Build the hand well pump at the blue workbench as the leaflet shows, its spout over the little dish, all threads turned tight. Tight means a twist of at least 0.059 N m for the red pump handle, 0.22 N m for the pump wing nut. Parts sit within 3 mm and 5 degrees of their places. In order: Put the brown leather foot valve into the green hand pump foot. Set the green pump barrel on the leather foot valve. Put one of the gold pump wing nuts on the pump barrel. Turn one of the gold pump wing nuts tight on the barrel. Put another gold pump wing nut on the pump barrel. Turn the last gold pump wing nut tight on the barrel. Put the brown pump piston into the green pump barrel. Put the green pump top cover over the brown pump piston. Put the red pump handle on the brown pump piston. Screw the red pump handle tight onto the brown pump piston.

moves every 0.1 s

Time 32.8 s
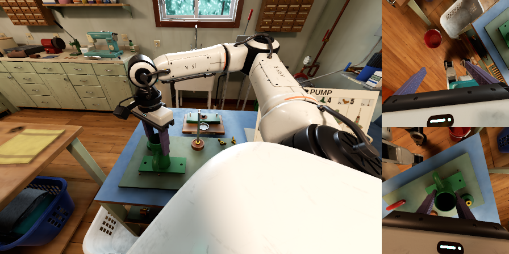C540 R474593331500600500421501561057e546524350 L424554234500600500557500582128e401509166 E445540

R498463515
R500463529
R502471543
R504481551e508498499
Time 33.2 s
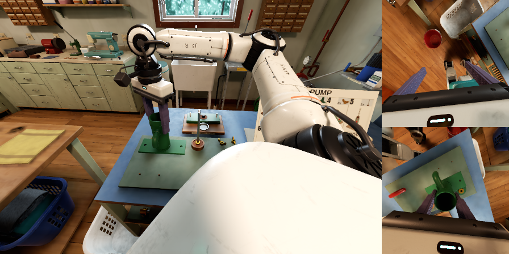C540 R474580345500600499420501560057e548521350 L424554234500600500557500582128e401509166 E445540

R508489553501500500500e508499499
R513493553e508504500
R517494552e507504500
R521494551e509503499
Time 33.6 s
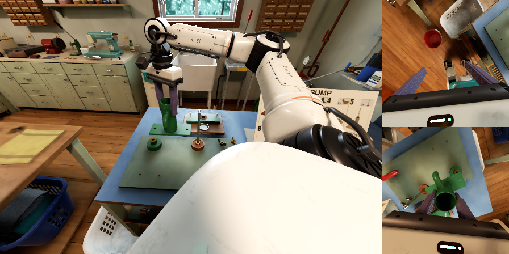C540 R480579368500600499420501560057e551523350 L424555234500600500557500582128e401509166 E445540

R526494549e510503499
R531494545501499500500e510502499
R534494542
R538494539
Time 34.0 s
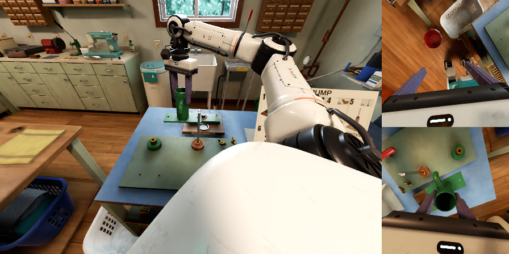C540 R494578388500600499420500560057e556524349 L424555234500600500557500582128e401509166 E445540

R541495536
R543497532
R544501528
R539503522
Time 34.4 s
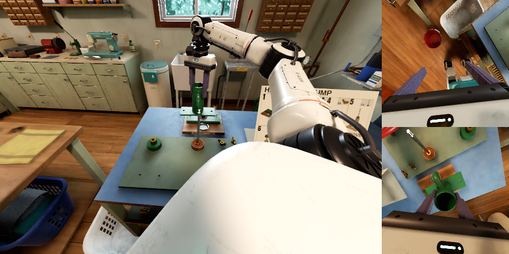C540 R513579402500600500420500560057e562527348 L424555234500600500557500582128e401509166 E445540

R528503515
R516500507
R506498502
hold
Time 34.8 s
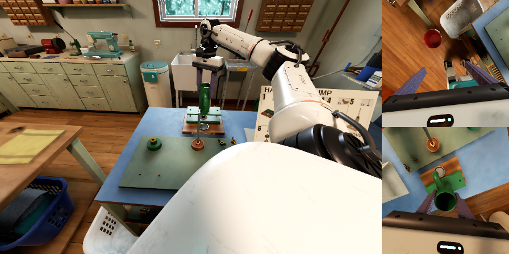C540 R519580405500600500420500560057e565529347 L424555234500600500557500582128e400509166 E445540

hold
hold
hold
R500495498
R500495497
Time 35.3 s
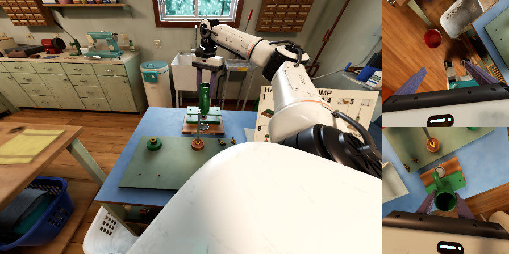C540 R519580405500600500420500560057e565529347 L424555234500600500557500582128e401509166 E445540

hold
hold
hold
R500500500
R500504500
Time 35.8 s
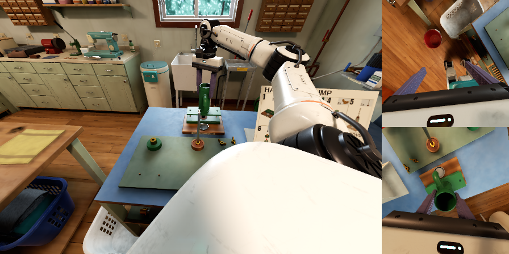C540 R519581405500600500420500560057e565529347 L424555234500600500557500582128e401509166 E445540

R500506499
R500506499
R500508499
R500510499
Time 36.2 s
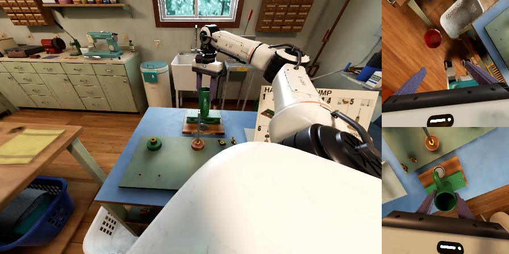C540 R519586405500600500420500560057e566530347 L424555234500600500557500582128e401509166 E445540

R500508499
R500505499499500500500
hold
hold
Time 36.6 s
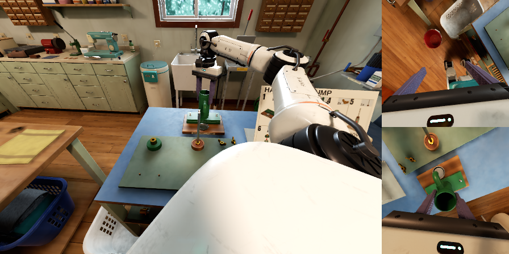C540 R519589405500600499420500560057e566531347 L424555234500600500557500582128e401509166 E445540

R500496499
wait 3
R500499499500500500519
hold
hold
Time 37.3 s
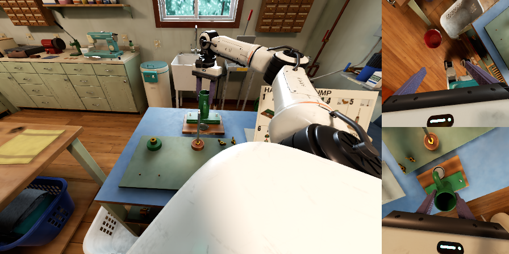C540 R519590405500600500420500560060e566532348 L424555234500600500557500582128e400509166 E445540

R500499499
R501501500500500500500
R501501500
R501495500
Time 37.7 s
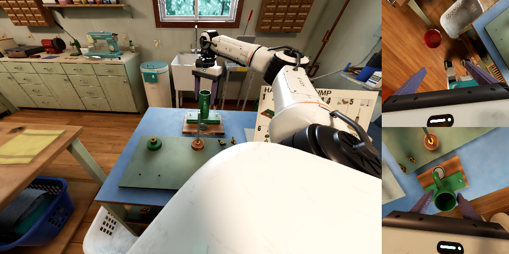C540 R519589405500600500420500560076e566532348 L424555234500600500557500582128e400509166 E445540

R500485499
R499473499e496489500
R499462499
R499458497500500500486
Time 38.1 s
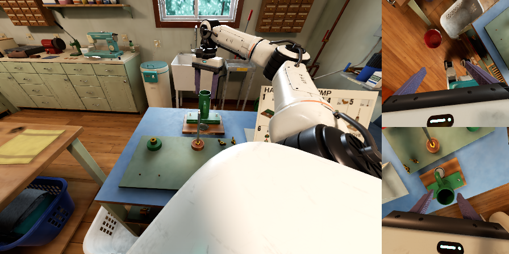C540 R519578405499600500420500560076e565528348 L424555234500600500557500582128e400509166 E445540

R497462492
R493473484500502499500
R490487473500502499500
R490500463500503500500
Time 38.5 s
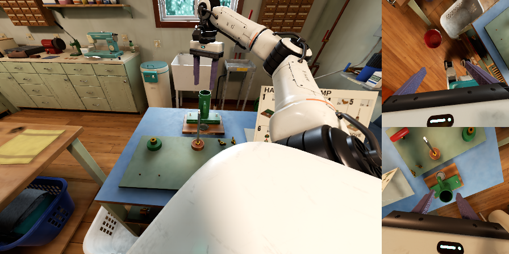C540 R516566398500600501421500561062e565525347 L424555234500600500557500582128e401509166 E445540

R492509456499504501500
R498514453499504501500
R507517453499505500500
R516521457498505500500
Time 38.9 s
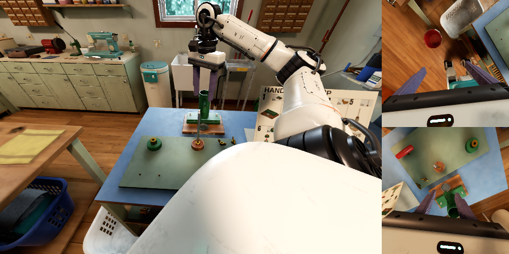C540 R515571378500600502425499566062e576533344 L424555234500600500557500582128e401509166 E445540

R523526463498504500500
R526533472498504501500
R524540480498503501500e527530478
R522544485499502500500e524526478
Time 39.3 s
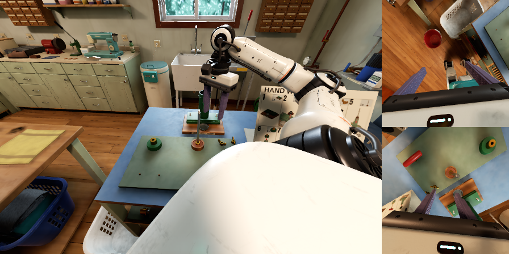C540 R526585366500600501429499570062e589545335 L424555234500600500557500582128e400509166 E445540

R521545488499502500500e522519477
R523545490e524513474
R522542492500502500500e522511474
R519535493e516509479
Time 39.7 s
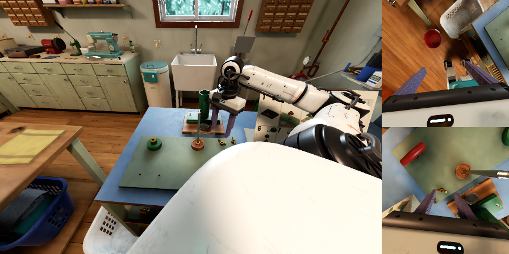C540 R535605361500600500431500572062e599551324 L424555234500600500557500582128e400509166 E445540

R514524495500501500500e511507484
R508514497e506503491
R503506499e501503497
Re499502500
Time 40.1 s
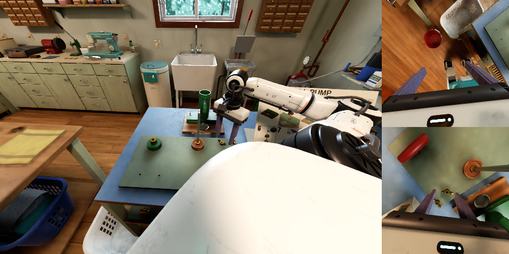C540 R539612360500600500431500573062e602554320 L424555234500600500557500582128e401509166 E445540

hold
hold
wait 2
R500500501
hold
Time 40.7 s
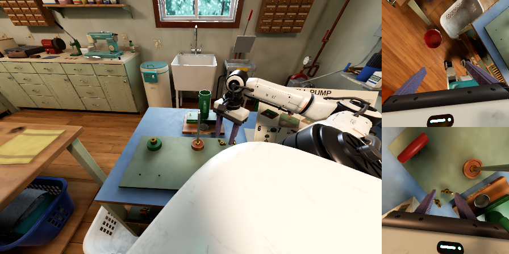C540 R539612360500600500431500573062e602554320 L424555234500600500557500582128e400509166 E445540

hold
hold
R499506502500499500500
R497511503500498500500
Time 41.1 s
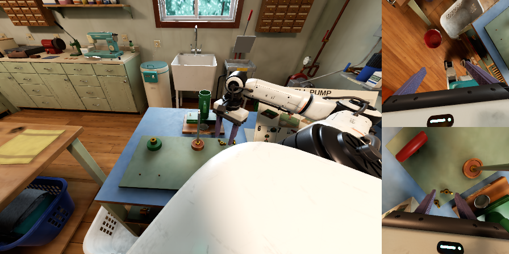C540 R539614361500600500431500572062e602554320 L424555234500600500557500582128e401509166 E445540

R497513502
R499513501500499500460
R500508500500500500460
R500503500500500500460
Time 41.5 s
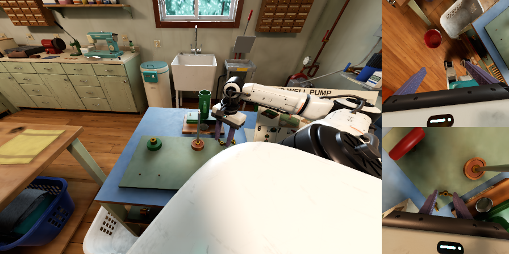C540 R538618361500600500430500571045e602553321 L424555234500600500557500582128e400509166 E445540

R500500500500500500460
R500498500500500500490
R499489501500501500490
R497478501500503500490
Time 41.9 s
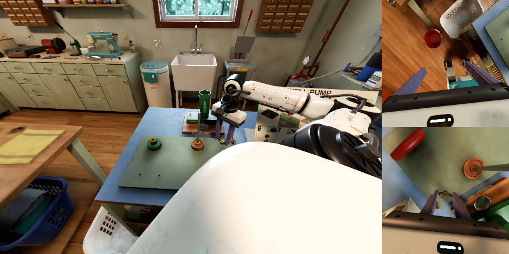C540 R538615361500600500431500572045e602552321 L424555234500600500557500582128e400509166 E445540

R493465503500507500500e492500510
R487455506500512500500
R481452510500519500500
R478453512499524500500
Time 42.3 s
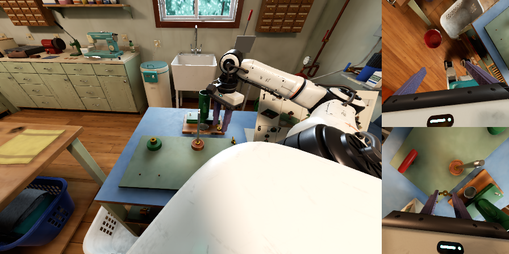C540 R532595364500600500449500586045e596549328 L424555234500600500557500582128e401509166 E445540

R476453514500526500500
R475454516500528500500
R474460519500531500500
R473468523500534500500
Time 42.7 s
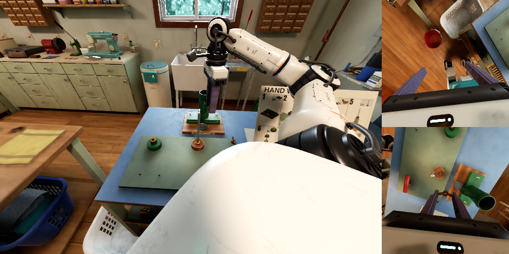C540 R521577372500600499491501600045e584539339 L424555234500600500557500582128e401509166 E445540

R474479526501537500500
R475488528501538500500
R477495530501537500500e473482511
R479498532501537500500e473482509
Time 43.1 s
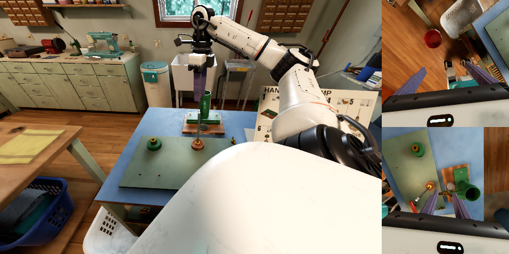C540 R510572384500600499546501589045e571530346 L424555234500600500557500582128e401509166 E445540

R481500534502537500500
R483502535501537500500
R486508536501536500500
R489515535502534500500
